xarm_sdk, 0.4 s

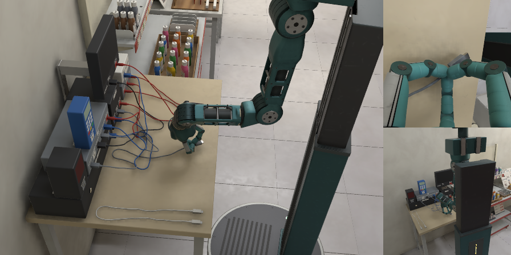R 346 15 28, -29 -27 -92, -92 33 19, 1, tips 0 -7 137, 7 4 133, -9 5 137. Base. Camera 69 1140 1220, 18 -70 -69, -97 -26 1
arm.set_servo_cartesian([346.2, 15.1, 27.7, 168.1, -20.1, -105.7])
arm.set_gripper_position(5)
arm.move_thumb(0.0, -7.2, 137.3)
arm.move_index(7.4, 4.3, 133.0)
arm.move_middle(-8.9, 5.1, 136.7)
base.move(0.0, 0.0, 0.0)

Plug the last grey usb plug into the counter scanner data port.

arm.set_servo_cartesian([328.2, 42.3, 27.5, 168.1, -20.1, -127.0])
arm.set_gripper_position(0)
arm.move_thumb(0.0, 2.7, 130.0)
arm.move_index(2.3, 1.5, 128.6)
arm.move_middle(4.1, -2.9, 126.6)
